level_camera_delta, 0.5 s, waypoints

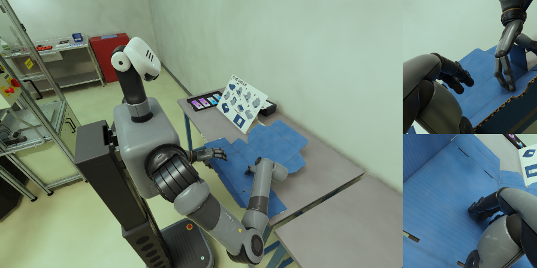R 240 839 594, 0 100 3, -35 -3 94, 96, tips 17 -14 121, 29 106 124, 6 108 124, -18 107 121. L 58 786 683, 68 73 9, -73 68 -10, 80, tips 16 4 123, 28 -92 125, 6 -92 125, -17 -93 121. Base. Camera 1737, -3 64 77, 100 5 0

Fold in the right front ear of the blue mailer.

R499510499496500501500t501504502i500502500m500500501r500500500 L511497503498500511488t503496501i501498500m500497500r499497500 B500500500
